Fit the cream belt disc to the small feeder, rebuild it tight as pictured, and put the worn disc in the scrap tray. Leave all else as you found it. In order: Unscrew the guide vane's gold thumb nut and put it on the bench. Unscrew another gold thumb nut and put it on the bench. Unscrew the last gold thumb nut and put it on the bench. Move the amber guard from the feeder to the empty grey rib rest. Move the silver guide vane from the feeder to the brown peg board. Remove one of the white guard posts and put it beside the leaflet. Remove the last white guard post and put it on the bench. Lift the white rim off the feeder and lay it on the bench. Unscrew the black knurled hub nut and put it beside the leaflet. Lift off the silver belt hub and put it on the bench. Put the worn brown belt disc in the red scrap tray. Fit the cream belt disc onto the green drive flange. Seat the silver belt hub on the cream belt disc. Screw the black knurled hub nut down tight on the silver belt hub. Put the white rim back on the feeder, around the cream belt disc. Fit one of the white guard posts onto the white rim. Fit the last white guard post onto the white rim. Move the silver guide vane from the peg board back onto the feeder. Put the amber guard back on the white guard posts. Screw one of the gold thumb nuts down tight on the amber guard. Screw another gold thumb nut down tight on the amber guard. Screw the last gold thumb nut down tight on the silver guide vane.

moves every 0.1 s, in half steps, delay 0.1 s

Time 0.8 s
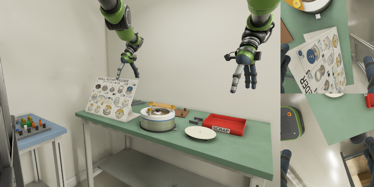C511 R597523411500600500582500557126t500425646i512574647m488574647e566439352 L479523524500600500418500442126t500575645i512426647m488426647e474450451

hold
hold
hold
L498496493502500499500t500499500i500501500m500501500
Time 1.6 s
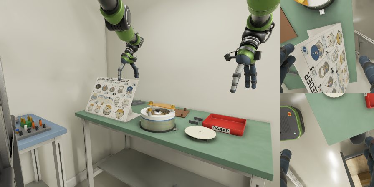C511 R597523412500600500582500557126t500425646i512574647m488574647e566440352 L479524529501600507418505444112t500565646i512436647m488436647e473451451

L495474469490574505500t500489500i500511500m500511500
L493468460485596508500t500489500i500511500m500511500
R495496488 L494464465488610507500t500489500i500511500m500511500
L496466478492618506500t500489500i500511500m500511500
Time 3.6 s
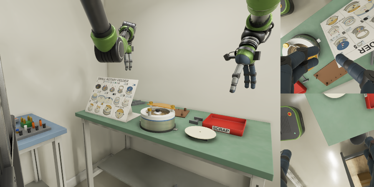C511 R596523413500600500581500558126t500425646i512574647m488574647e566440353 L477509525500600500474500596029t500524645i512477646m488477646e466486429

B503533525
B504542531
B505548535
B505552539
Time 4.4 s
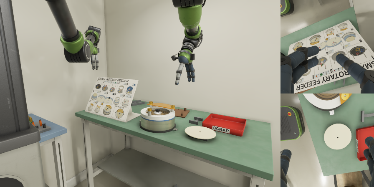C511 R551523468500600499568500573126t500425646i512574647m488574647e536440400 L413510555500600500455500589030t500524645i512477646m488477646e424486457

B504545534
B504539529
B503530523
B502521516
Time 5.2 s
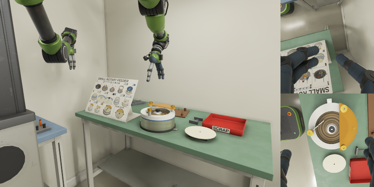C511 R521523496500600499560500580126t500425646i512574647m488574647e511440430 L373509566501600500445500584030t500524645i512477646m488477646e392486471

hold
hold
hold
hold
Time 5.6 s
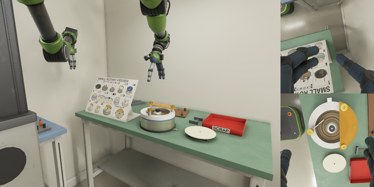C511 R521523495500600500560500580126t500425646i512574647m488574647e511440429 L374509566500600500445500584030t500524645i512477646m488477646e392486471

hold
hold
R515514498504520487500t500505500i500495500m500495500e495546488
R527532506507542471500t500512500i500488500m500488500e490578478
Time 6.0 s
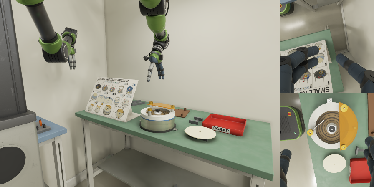C511 R521523496500600500560500580126t500425646i512573647m488573647e511440429 L374509566500600500445500584030t500524645i512477646m488477646e392486471

R539554510511568455500t500511500i500489500m500489500e486612464
R544560507515588450500t500511499i500490499m500490499
R540558497516600453500t500511499i500490499m500490499
R531550486519606458500t500511500i500489500m500489500
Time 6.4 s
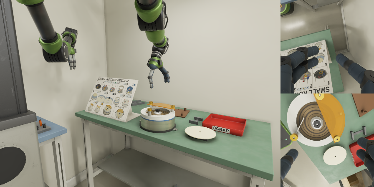C511 R528532498525597500583478551102t500440646i512559647m488559647e509455425 L373509566500600500445500584030t500524645i512477646m488477646e392486471

R518544476522606467500t500512500i500488500m500488500
R504538466524606476500t500513500i500487500m500487500
R489532459525604485500t500512500i500488500m500488500
R476528455525604493500t500512500i500488500m500488500
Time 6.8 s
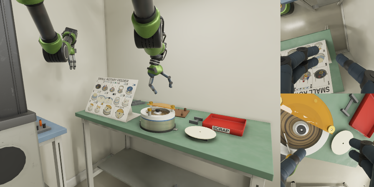C511 R532539495540591491591459491072t500455645i512544646m488544646e506473415 L374509566500600500445500584030t500524645i512477646m488477646e392486471

R462524451529606502500t500512500i500488500m500488500 L499498498
R451520448530606511500t500512500i500488500m500488500
R438512448534608520500t500512500i500488500m500488500
R429504450535606529500t500506499i500496499m500496499
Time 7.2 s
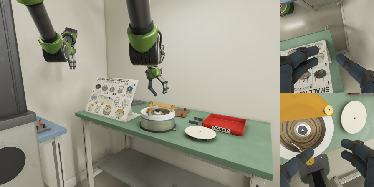C511 R525543487530594483568467434044t500469646i512530647m488530647e502488402 L373509566500600500445500584030t500524645i512477646m488477646e392486471

R428494455534594533500t500521493i500484496m500484496
R436488462530578534500t500504499i500497499m500497499
R456488474520550523500t500517494i500486496m500486496
R477494487511526514500t500492503i500504502m500504502
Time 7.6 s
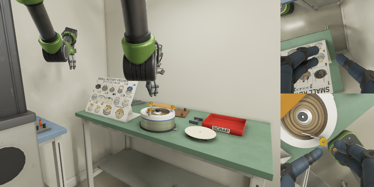C511 R513543480505600492528491404020t500483643i512520645m488520645e498500386 L373509566500600500445500584030t500524645i512477646m488477646e392486471

hold
Rt500489504
hold
hold
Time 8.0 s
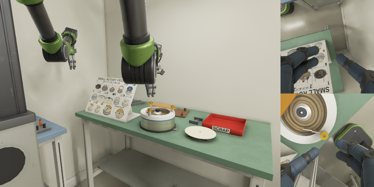C511 R511542480501600495521495402029t500477645i512523646m488523646e497502382 L373509566500600500445500584030t500524645i512477646m488477646e392486471

hold
hold
R500496494
R500496494
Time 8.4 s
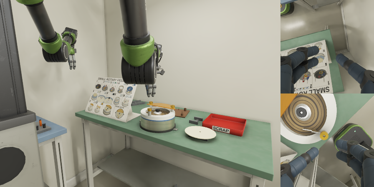C511 R511542480501600495521495402030t500476645i512523646m488523646e497502382 L373509566500600500445500584030t500524645i512477646m488477646e392486471

hold
hold
R500516500
R501534504
R500554506
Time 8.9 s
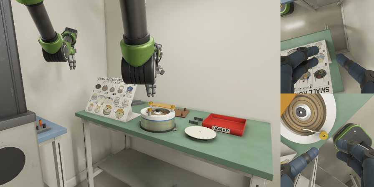C511 R511543479501600495521495402030t500476645i512523646m488523646e497502382 L373509566500600500445500584030t500524645i512477646m488477646e392486471

R500562506
R499562504502500499500
R500556500
R501536498
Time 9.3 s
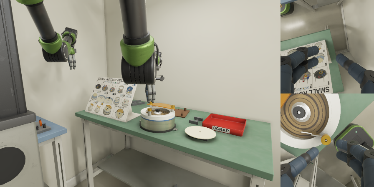C511 R511552481501600495521494402030t500476645i512523646m488523646e497502382 L373509566500600500445500584030t500524645i512477646m488477646e392486471

R501518496
hold
hold
hold
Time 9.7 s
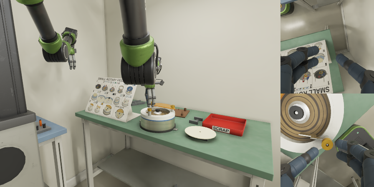C511 R511557481502600495521495402030t500476645i512523646m488523646e497502381 L373509566500600500445500584030t500524645i512477646m488477646e392486471

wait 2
R499498498
R500498500
hold
R501498498
hold
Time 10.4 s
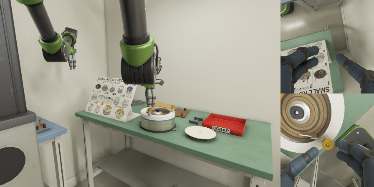C511 R511557481502600495521495402030t500476645i512523646m488523646e497502382 L373509566500600500445500584030t500524645i512477646m488477646e392486471

hold
R501512496
R501524496499500502500
R501536496
R499536496
R499526496
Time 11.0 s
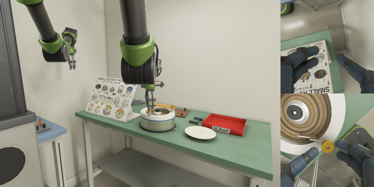C511 R511561481501600495521495402030t500476645i512523646m488523646e497502382 L373509566500600500445500584030t500524645i512477646m488477646e392486471

hold
hold
hold
R501498498
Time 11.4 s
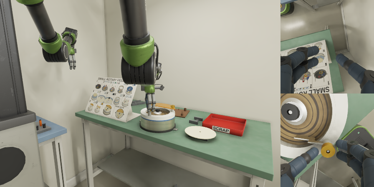C511 R511564481501600495521495402030t500476645i512523646m488523646e497502382 L373509566500600500445500584030t500524645i512477646m488477646e392486471

hold
R501498498500498500500t500505500i500496500m500496500
R501498498500496500500
R502498499500494500500t500505500i500495500m500495500
R502498499500494500500t500505500i500495500m500495500
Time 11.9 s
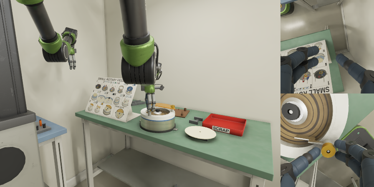C511 R511564481501600495523495403023t500480645i512520646m488520646e497502382 L373509566500600500445500584030t500524645i512477646m488477646e392486471

R501498498500494500500t500505500i500495500m500495500
Rt500502500i500495500m500495500
R499500498502484501500t500503499i500498499m500498499
R499500498502464501500t500509496i500494497m500494497
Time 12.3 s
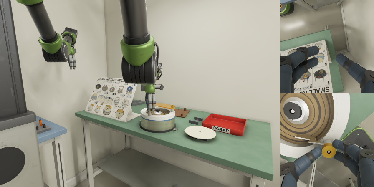C511 R511564481501600495526495404018t500482646i512517647m488517647e497502382 L373509566500600500445500584030t500524645i512477646m488477646e392486471

R499500496500432500500t500514494i500489496m500490496
R499498496500400500500t500514494i500488496m500490496
R499498496500376500500
R499496496502364501500
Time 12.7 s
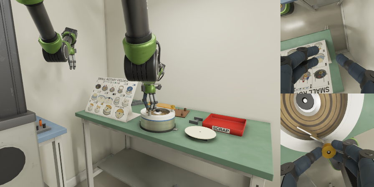C511 R511564481504600496562494422014t500485645i512516646m488515646e499500385 L373509566500600500445500584030t500524645i512477646m488477646e392486471

R500496494501360502500
R502496494499358502500m500490497
R502496494499358502500
R502496494498358501500
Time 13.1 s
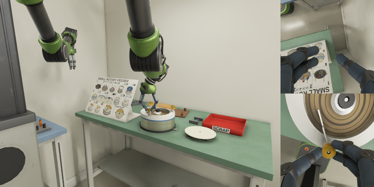C511 R511564481506600500599494491014t500484645i512515646m488515646e503493395 L373509566500600500445500584030t500524645i512477646m488477646e392486471

R502496494498358501500
R504496495498358501500
R504496495500358500500
R504496495500358500500
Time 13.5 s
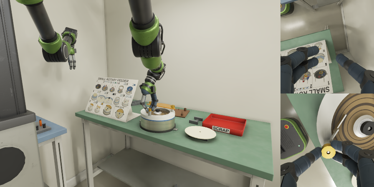C511 R511564481504600504575495566014t500484645i512514646m488514646e504481408 L373509566500600500445500584030t500524645i512477646m488477646e392486471

R504496495498358499500
R503496497499358498500
R503496497499358498500
R503496497501358498500i500493497m500493497
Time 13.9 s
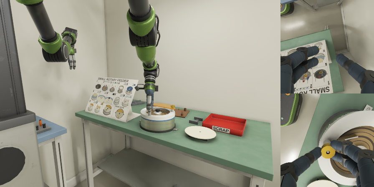C511 R511564480499600505503495600014t500483645i512514646m488514646e501471418 L373509566500600500445500584030t500524645i512477646m488477646e392486471

R503496497501358498500
R502496499501356498500
R502496499501356496500
R502496501503356497500
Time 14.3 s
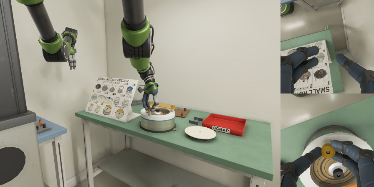C511 R512564480495600503429494570014t500484645i512515646m488514645e495482409 L374509566500600500445500584030t500524645i512477646m488477646e392486471

R502496501503358497500
R501496502503358497500
R499496502503358497500
R499496502502358499500
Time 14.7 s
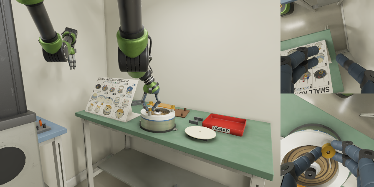C511 R512564481494600499400494496014t500484645i512515646m488515646e492494397 L373509566500600500445500584030t500524645i512477646m488477646e392486471

R498496501504358499500
R498496499504358499500
R498496499504382499500
R500496500504426499500
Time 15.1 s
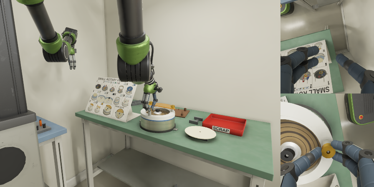C511 R512564481496600495434493425014t500484645i512515646m488515646e493501386 L374509566500600500445500584030t500524645i512477646m488477646e392486471

R500496500504466499500
hold
Ri500490497m500491497
hold
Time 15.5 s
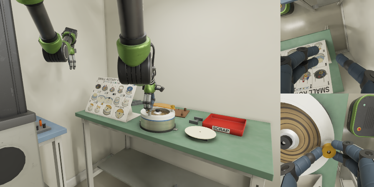C511 R512564481498600495453495412014t500485645i512516646m488515646e493502382 L373509566500600500445500584030t500524645i512477646m488477646e392486471

Rt500510496i500492497m500493497
R499496498500502500500t500503499i500497499m500497499
R499496498500506500500t500499500i500501500m500501500
R499496496500526500500t500498500i500502500m500502500
R501498496500550500500t500497500i500503500m500503500
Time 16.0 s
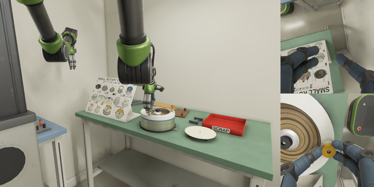C511 R512564481498600496451495413017t500483645i512517646m488517646e493502382 L373509566500600500445500584030t500524645i512477646m488477646e392486471

R501498496500586500500t500496500i500504500m500504500
R502500494500614500500t500494500i500505500m500505500
R502500494500634500500
R503498497501642498500
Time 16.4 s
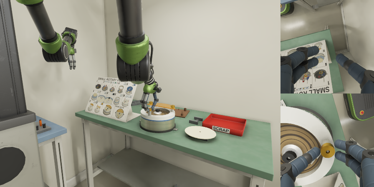C511 R511564481495600497416494447027t500478645i512522646m488521646e492500386 L373509566500600500445500584030t500524645i512477646m488477646e392486471

R501496496501644498500
R502496494499644498500
R500496494498644499500
R500496494498644499500
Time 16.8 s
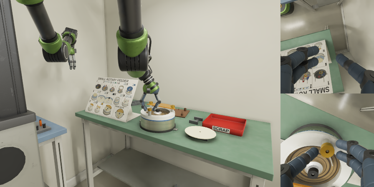C511 R512564481495600502404494526030t500476645i512523647m488523646e492493397 L373509566500600500445500584030t500524645i512477646m488477646e392486471

R500496494498642499500
R500496492498642499500
R500496492498642501500
R498496491498644501500
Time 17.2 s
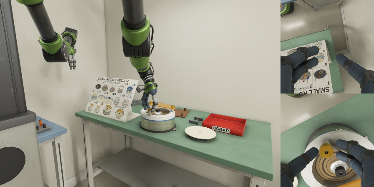C511 R511564481498600505454494589030t500476645i512523647m488523646e495481410 L373509566500600500445500584030t500524645i512477646m488477646e392486471

R498494493499644502500
R498494493499644502500
R498496493499644502500
R498496493499644502500
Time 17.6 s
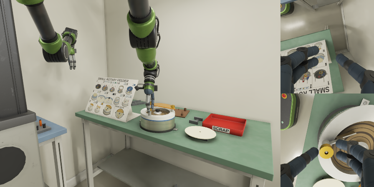C511 R511564481503600505535494594030t500476645i512523647m488523646e501472416 L373509566500600500445500584030t500524645i512477646m488477646e392486471

R497498495501644502500
R497498495501644502500
R499498498503644503500
R498498499501644502500
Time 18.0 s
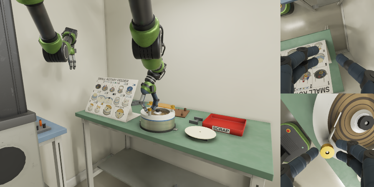C511 R511564481506600501593494537030t500476645i512523647m488523646e504483407 L373509566500600500445500584030t500524645i512477646m488477646e392486471

R498498499502644501500
R498498499502644501500
R501498498504642501500
R501498498504642499500
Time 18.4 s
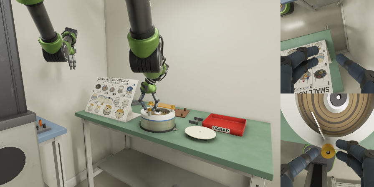C511 R511564481505600496590494457030t500476645i512523647m488523646e502494394 L373509566500600500445500584030t500524645i512477646m488477646e392486471

R502498499502644499500
R502498501502636499500
R501498502504598499500
hold
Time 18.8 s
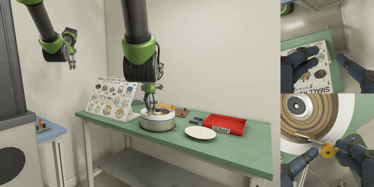C511 R511564481501600494531494405030t500476645i512523647m488523646e498501384 L373509566500600500445500584030t500524645i512477646m488477646e392486471

R501498498
hold
hold
hold
hold
